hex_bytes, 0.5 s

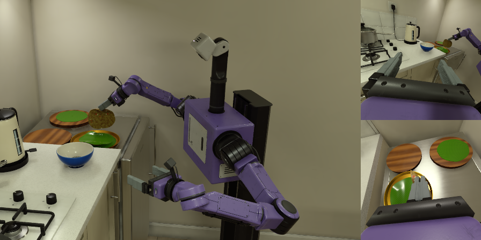R -367 772 2032, -79 61 8, 10 0 100, 2. L -93 682 1201, -72 7 69, 69 5 72, 94. Base. Camera 928, 1 38 93, 100 -3 0

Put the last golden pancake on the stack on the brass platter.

6BB5C18F9800800800F5D800800800800800800000800800800
